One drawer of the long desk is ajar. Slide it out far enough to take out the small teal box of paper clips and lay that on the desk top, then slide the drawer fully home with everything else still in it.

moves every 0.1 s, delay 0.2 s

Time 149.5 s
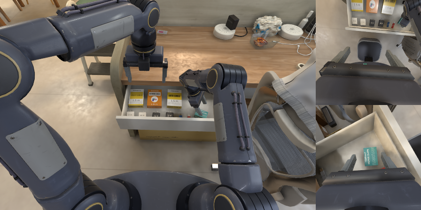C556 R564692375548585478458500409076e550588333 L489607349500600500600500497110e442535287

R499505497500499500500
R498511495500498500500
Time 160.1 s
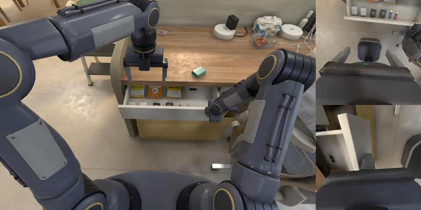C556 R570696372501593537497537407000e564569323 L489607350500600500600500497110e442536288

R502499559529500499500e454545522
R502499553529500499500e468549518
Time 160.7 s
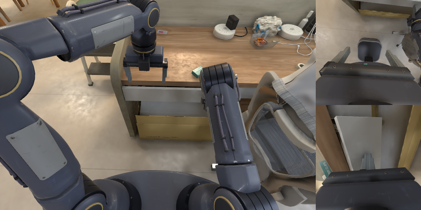C556 R571697404502558581499581442000e542595334 L489607349500600500600500497110e442535287

R501499512
R500500509
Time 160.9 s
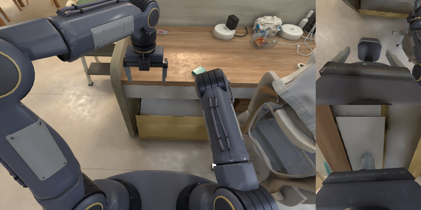C556 R571697409503549587499587451000e541599335 L489607349500600500600500497110e442535287

hold
hold
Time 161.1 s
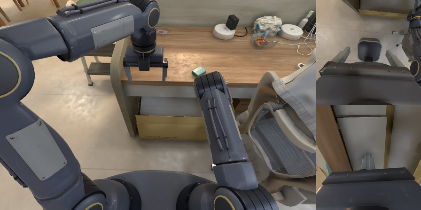C556 R572696412502547588498588453000e542600335 L489607349500600500600500497110e442535287

hold
R500500494499500500500
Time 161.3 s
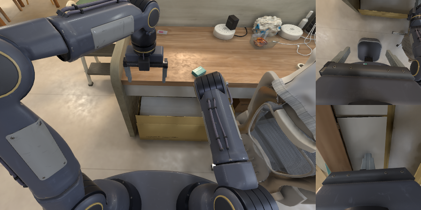C556 R572696412502547588498588453000e542600335 L489607350500600500600500497110e442535288

R499501484497500500500
R499501467494500500500
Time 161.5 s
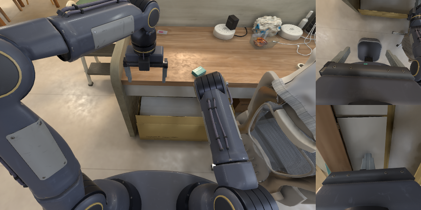C556 R572696412502547588498588453000e542600335 L489607350500600500600500497110e442536288

R498499455491500500540
R498492454487500500540
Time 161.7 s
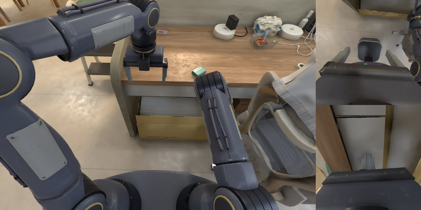C556 R572697408502549587498587451000e541597334 L489607350500600500600500497110e442535287

R498485460485500501540
R499478468482500501540
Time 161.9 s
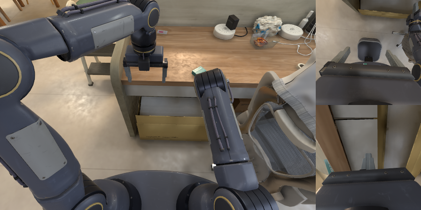C556 R571697398503555583498583445000e540591333 L489607349500600500600500497110e442535287

R499474473481500501540
R499475479484500500540
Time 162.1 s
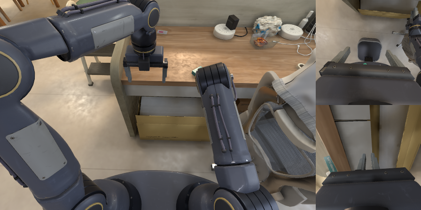C556 R571693391502564577498577436029e542581330 L489607349500600500600500497110e442535287

R500481485488500500540
R499490492494500500540
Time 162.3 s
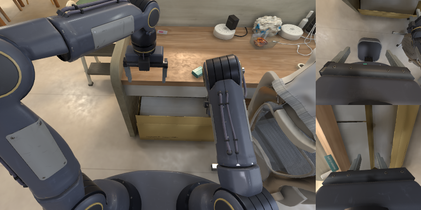C556 R571687386502574568497568426058e545571325 L489607349500600500600500497110e442535287

R500496497498500500531
hold
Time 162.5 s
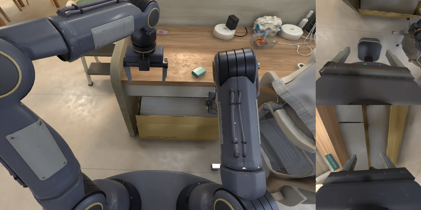C556 R571684384502578562498562422087e548567323 L489607350500600500600500497110e442535288

R500499499
hold
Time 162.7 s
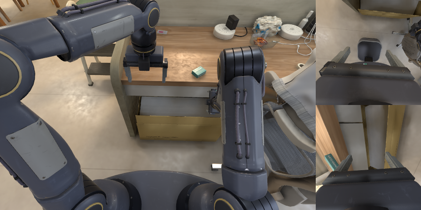C556 R571684383502579562498562421110e548567323 L489607350500600500600500497110e442535288

hold
hold
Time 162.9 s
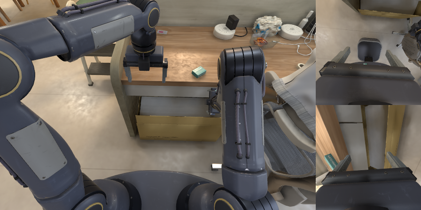C556 R571684383502579562498562421110e548566323 L489607350500600500600500497110e442535288

hold
hold
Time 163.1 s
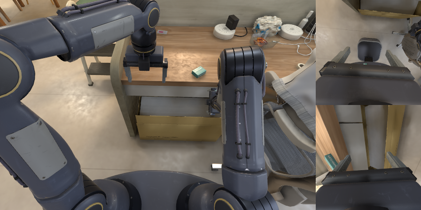C556 R571684383502579562498562421110e548566323 L489607350500600500600500497110e442535288

hold
hold
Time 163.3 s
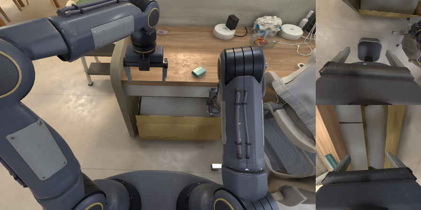C556 R571684383502579562498562421110e548566323 L489607350500600500600500497110e442535288

hold
hold
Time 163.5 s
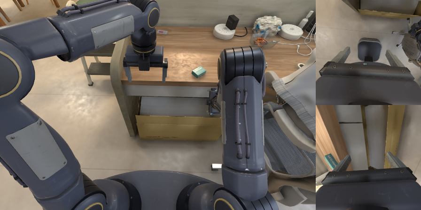C556 R571684383502579562498562421110e548566323 L489607350500600500600500497110e442535288

hold
hold
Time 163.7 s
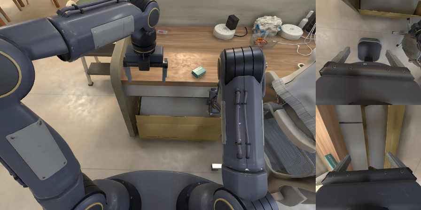C556 R571684383502579562498562421110e548566323 L489607350500600500600500497110e442535288

done
